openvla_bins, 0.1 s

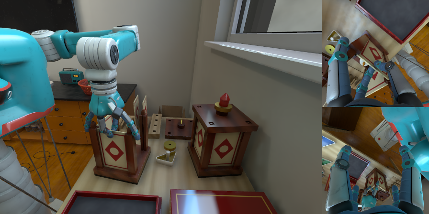R -378 -41 263, -3 90 43, 25 -41 88, 126, tips 0 -73 123, 72 0 123, 0 72 123, -72 0 123. L -140 74 432, -2 89 46, -21 44 -87, 0, tips 0 5 123, 77 0 121, 0 -6 123, -75 0 121. Base. Camera 427, 2 -90 -43

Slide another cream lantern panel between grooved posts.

128 128 128 128 128 128 255 128 128 128 128 128 128 128 128 128 128 128 128 128 128 128 128 128 128 3 128 130 128 128 128 128 128 126 128 128 128 128 128 128 128
